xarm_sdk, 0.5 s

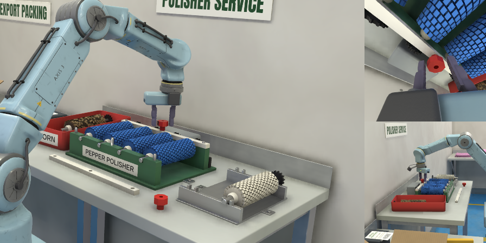R 639 61 101, 1 0 -100, -82 57 0, 41. Camera -361 -811 404, 75 62 -22, 65 -76 7
arm.set_servo_cartesian([638.6, 60.8, 100.6, -179.7, 0.5, -124.9])
arm.set_gripper_position(478)

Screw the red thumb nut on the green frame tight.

arm.set_servo_cartesian([639.5, 80.5, 100.4, -179.7, 0.4, -62.5])
